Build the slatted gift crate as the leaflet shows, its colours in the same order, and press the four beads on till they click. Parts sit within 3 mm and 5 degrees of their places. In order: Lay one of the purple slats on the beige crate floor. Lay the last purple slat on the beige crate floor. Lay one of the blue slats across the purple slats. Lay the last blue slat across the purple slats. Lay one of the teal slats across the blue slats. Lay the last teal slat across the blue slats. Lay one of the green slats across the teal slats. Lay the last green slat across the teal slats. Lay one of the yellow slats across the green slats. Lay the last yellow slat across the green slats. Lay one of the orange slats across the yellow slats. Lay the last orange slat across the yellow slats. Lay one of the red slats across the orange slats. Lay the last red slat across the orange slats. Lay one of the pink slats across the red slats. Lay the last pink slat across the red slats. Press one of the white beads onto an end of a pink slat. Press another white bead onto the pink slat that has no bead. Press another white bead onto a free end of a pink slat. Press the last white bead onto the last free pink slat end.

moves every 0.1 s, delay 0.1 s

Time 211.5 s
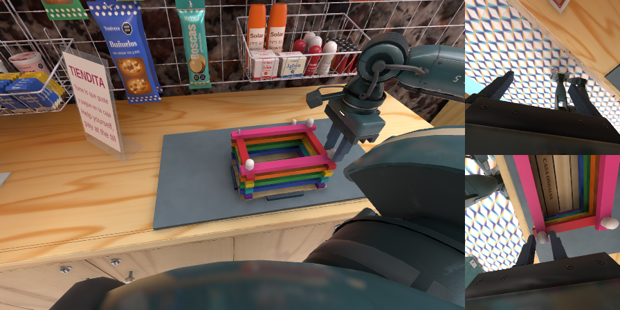C546 R556583335500600500484500599033e616529290 L355536255500600499583501555110e386492187 E466546

R500465514500494499500
R500472530500487498500
R498489549500479496500
R498506563501474495500
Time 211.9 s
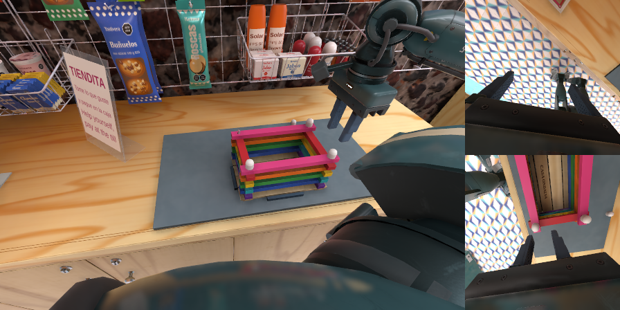C546 R556570342501600501474500597035e614532297 L355536255500600499583501555110e386492188 E466546

R498514569503472495500
R499517569504471496500
R499525566504472496500
R499533563504473496500
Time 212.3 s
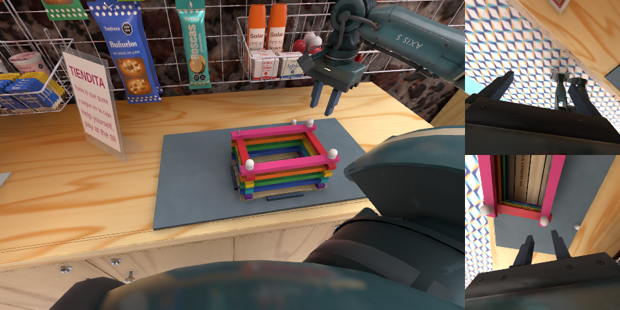C546 R555574370506600505438500578035e604535315 L355536255500600499583501555110e386492187 E466546

R499537562504474496500
R499538559504475497500
R500533549504479498500
R500525537504484498500
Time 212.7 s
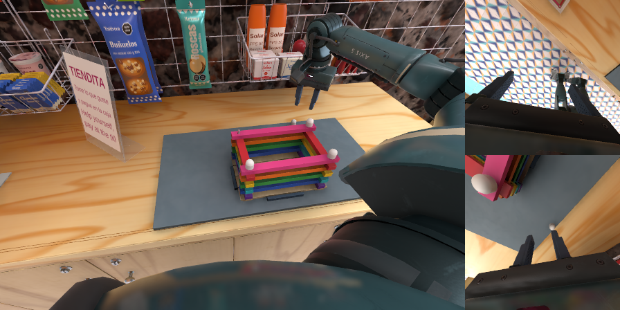C546 R555589396507599511413500549035e592542327 L355536255500600499583501555110e386492187 E466546

R501514521503491499500
hold
R501501501
hold
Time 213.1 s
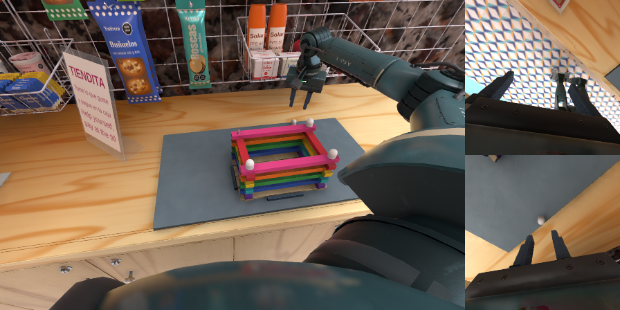C546 R555596406506599515407500536035e587544331 L355536255500600499583501555110e386492187 E466546

R500502501501500500497
R500512500
R500523499
R499534500e499505500
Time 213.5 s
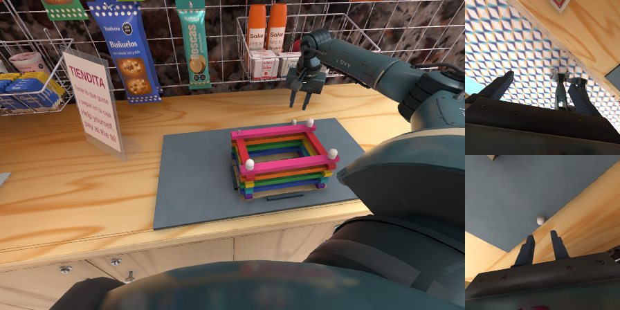C546 R555598406506599516407500536032e587545331 L355536255500600499583501555110e386492187 E466546

R499539500
R499529500
R500515499500500500467
hold
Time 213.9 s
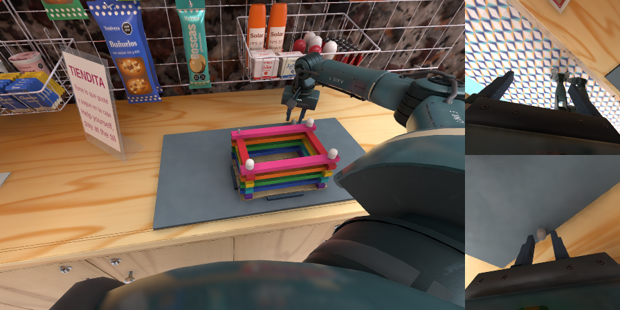C546 R554612406506599516407500536032e586547331 L355536255500600499583501555110e386492187 E466546

R500501500
hold
hold
hold
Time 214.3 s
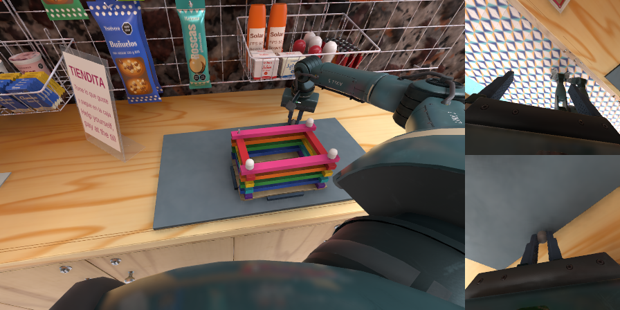C546 R555613406506599516407500536017e586548331 L355536255500600499583501555110e386492188 E466546

R499499499
R495494495
R488486489
R477476479
R466468470
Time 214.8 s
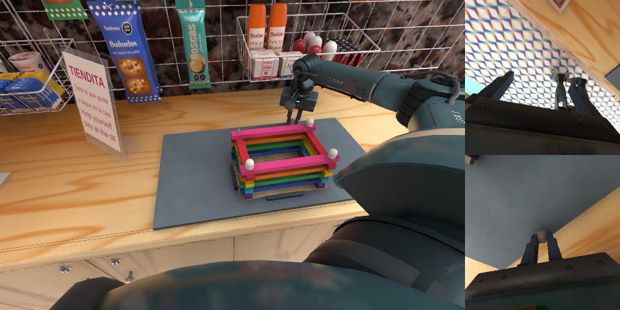C546 R552611403506598516407500536017e588547330 L355536255500600499583501555110e386492187 E466546

R460467464
R457468460
R456468459
R455468459
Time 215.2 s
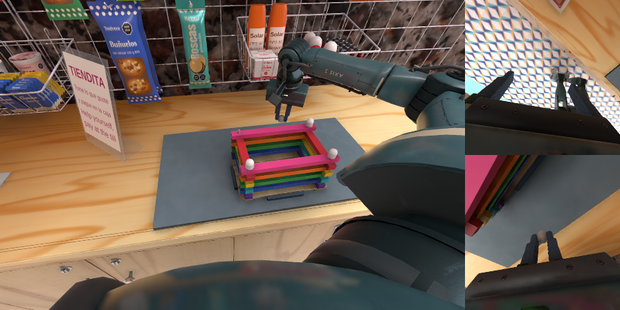C546 R536597389506598517407500536017e589544330 L355536255500600499583501555110e386492188 E466546

R455470459
R454471459e477497515
R455473459e471496517
R458476462e468494517
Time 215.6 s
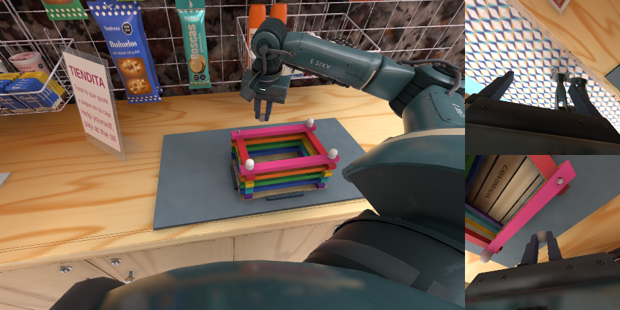C546 R516583371506598517407500536017e582543334 L356536255500600499583501555110e386492187 E466546

R468483471e474492513
R479489481e483491508
R490495490e491493504
R497498497
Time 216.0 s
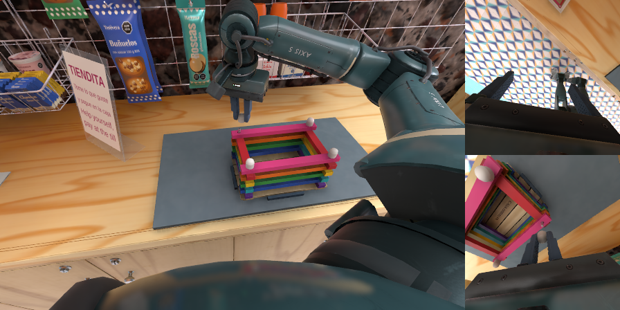C546 R503575358507598516407500536017e572540340 L356536255500600499583501555110e386492188 E466546

hold
hold
R501506501
R501512502
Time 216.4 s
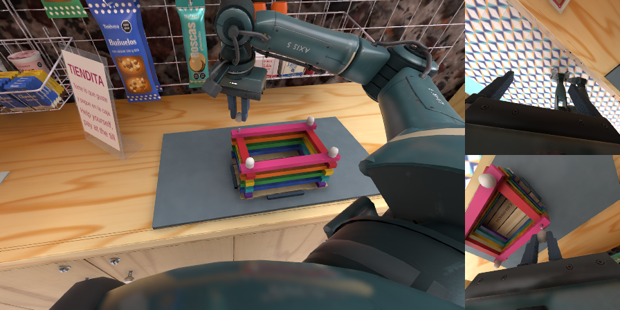C546 R502573357506599516407500536017e571538340 L355535255500600499583501555110e386491188 E466546

R500514501
R500513500
R500511500
R500508501
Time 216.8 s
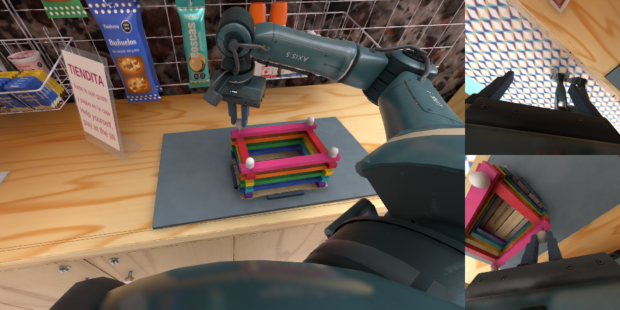C546 R502579358506599516407500535017e572540340 L355535255500600499583501555110e386491188 E466546

hold
hold
hold
R500503501
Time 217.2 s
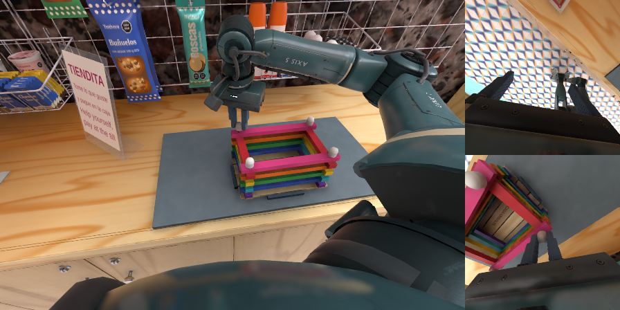C546 R502581358506599516406500535017e572540340 L355535255500600499583501555110e386491188 E466546

R500506501
R500507501
R500506501
hold
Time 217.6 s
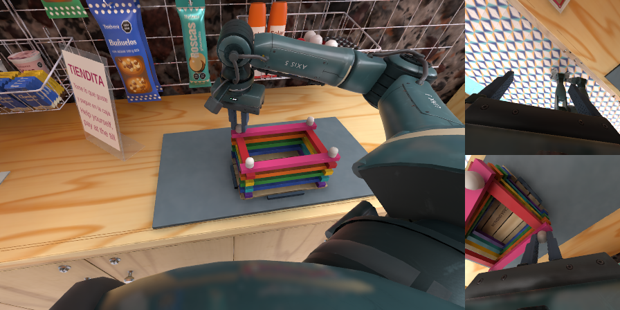C546 R502583358506599516406500535017e572541340 L355535255500600499583501555110e386491188 E466546

R500504501
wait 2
R500501501
R500499501
hold
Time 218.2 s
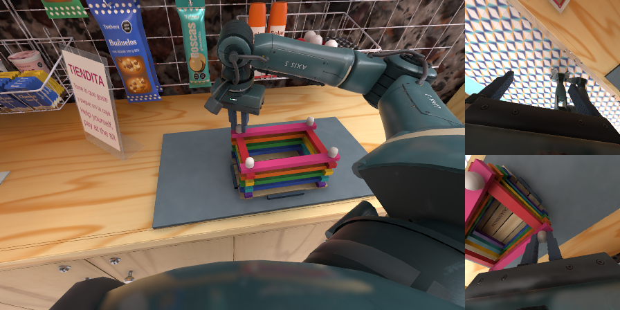C546 R502583358506599516406500535017e572541340 L355535255500600499583501555110e386491188 E466546

hold
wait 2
R500500501501500500514
R500500501501500500510
hold
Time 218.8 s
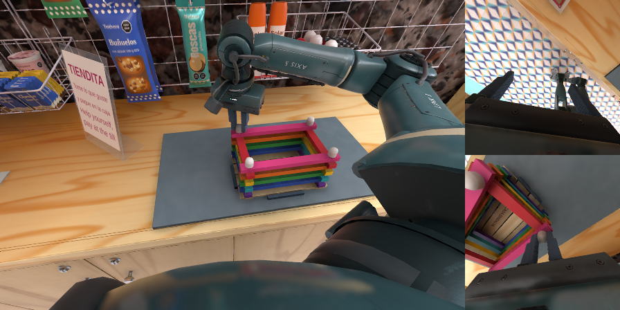C546 R502583358506598516407500536021e572541340 L355535255500600499583501555110e386491188 E466546

hold
R500498499500499500532
R500488499
R501475498499500500500
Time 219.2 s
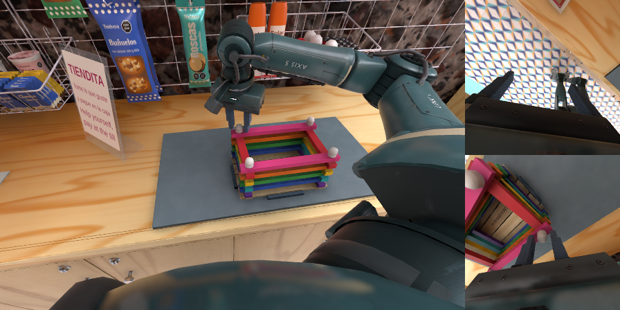C546 R502582358506598517406500535035e572541339 L355535255500600499583501555110e386491188 E466546

R503460493498500501500e500479500 Le500500500
R507451484496500501500e505466497
R515455467493500503500e517467490
R520466455490500504500e522480487
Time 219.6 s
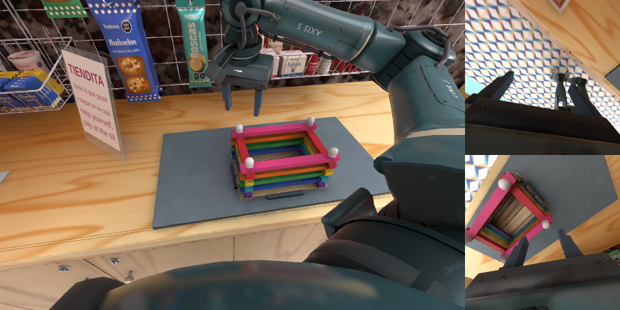C546 R504564353505599513406500535059e573532339 L355535255500600499583501555110e386491188 E466546

R519478459490499503500
R513486471492499502500
R506494485
hold
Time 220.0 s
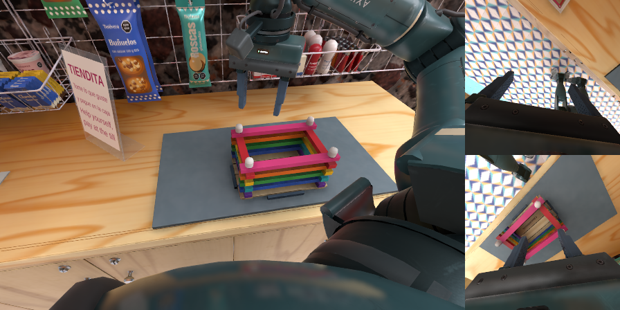C546 R511555338500600501406500534059e581527335 L355535255500600499583501555110e386491188 E466546

hold
hold
hold
R500500500
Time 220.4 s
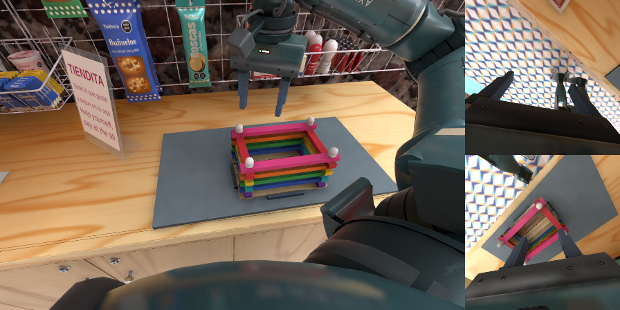C546 R511555337500600500406500534059e581527334 L355535255500600499583501555110e386491188 E466546

hold
hold
hold
hold
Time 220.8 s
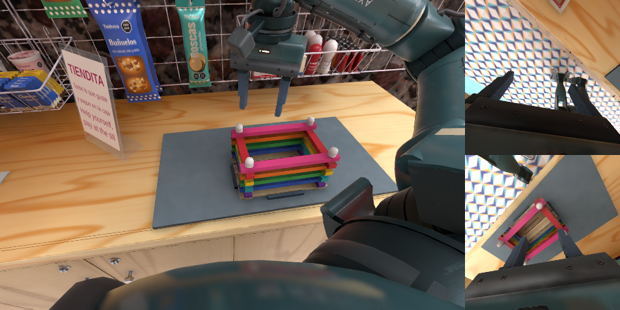C546 R511555337500600500406500534059e581527334 L355535255500600499583501555110e386491188 E466546

hold
hold
hold
hold
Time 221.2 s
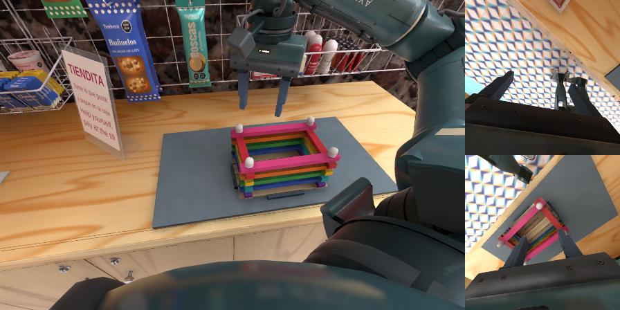C546 R511555337500600500406500534059e581527334 L355535255500600499583501555110e386491188 E466546

done
